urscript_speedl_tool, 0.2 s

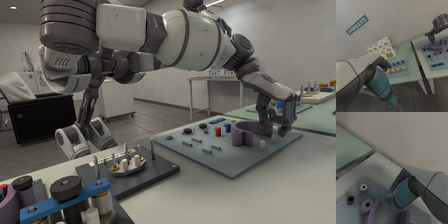R 291 199 544, 0 100 0, 60 0 -80, 8, tips 21 38 154, 23 78 155, 9 54 93. L 247 -106 1103, 0 100 0, -83 0 55, 119, tips 22 14 152, 30 -130 154, 6 -130 154. Camera 241, -2 23 97, 100 7 0

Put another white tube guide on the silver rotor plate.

speedl(in_tool([0.003, -0.002, 0.054, 0.00, 0.00, 0.00]), a=5) # right
rq_move(239) # right
set_thumb([0.000, 0.000, 0.000]) # right
set_index([0.000, 0.000, 0.000]) # right
set_middle([0.000, 0.000, 0.000]) # right
speedl(in_tool([0.000, 0.000, 0.000, 0.00, 0.00, 0.00]), a=5) # left
rq_move(0) # left
set_thumb([0.000, 0.000, 0.000]) # left
set_index([0.000, 0.000, 0.000]) # left
set_middle([0.000, 0.000, 0.000]) # left
